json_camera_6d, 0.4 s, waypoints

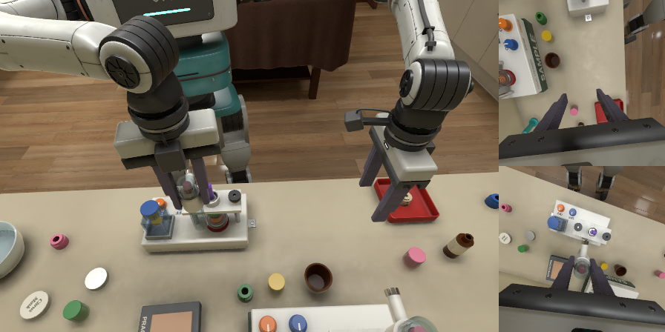R -101 55 479, 4 66 75, 98 -17 9, 37. L 246 64 548, 4 65 76, -2 -76 65, 72. Base. Camera 663, -4 -65 -76
{"right": {"position": [-0.101, 0.055, 0.479], "rotation": [-0.190, -0.735, 0.651, 0.981, -0.170, 0.094], "gripper": 0.037}, "left": {"position": [0.246, 0.064, 0.548], "rotation": [-0.999, 0.044, 0.014, -0.024, -0.758, 0.652], "gripper": 0.072}, "base": [0.000, 0.000, 0.000]}

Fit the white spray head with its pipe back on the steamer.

{"right": {"position": [-0.095, -0.022, 0.478], "rotation": [-0.055, -0.755, 0.653, 0.998, -0.066, 0.007], "gripper": 0.031}, "left": {"position": [0.246, 0.064, 0.548], "rotation": [-0.999, 0.045, 0.015, -0.024, -0.758, 0.652], "gripper": 0.072}, "base": [0.000, 0.000, 0.000]}
